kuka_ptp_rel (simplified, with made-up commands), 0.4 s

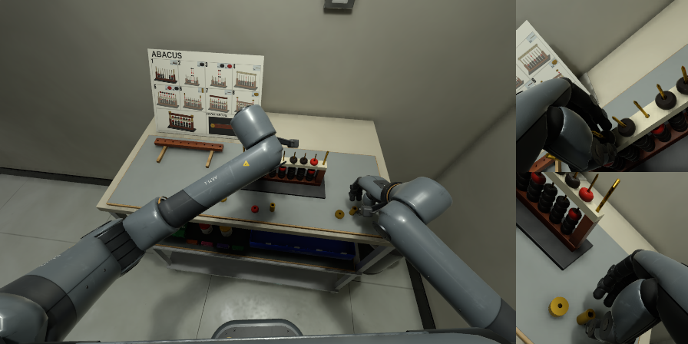R joints -19 47 -12 133 19 -64 34, 442 -295 73, 1 0 -100, 100 2 1, 27, tips 17 25 124, 25 68 125, 6 68 125, -13 40 66. L joints 38 17 -49 100 11 -85 53, 582 -32 136, 1 0 -100, -99 15 -1, 16, tips 17 -29 123, 25 -62 124, 6 -62 125, -13 -41 60. Torso joints 687. Camera 125 -2 634, 62 -2 -79, -3 -100 0

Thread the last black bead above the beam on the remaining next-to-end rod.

R: GRIP(27.2)
L: PTP_REL {A1 0.65, A2 -0.11, A3 0.65, A4 0.67, A5 0.54, A6 -1.28, A7 -0.32}
L: GRIP(17.1)
L: SET_thumb({thumb_x 0.1, thumb_y 6.6, thumb_z 0.9})
L: SET_index({index_x 0.0, index_y -4.6, index_z 1.1})
L: SET_middle({middle_x 0.0, middle_y -3.1, middle_z 0.7})
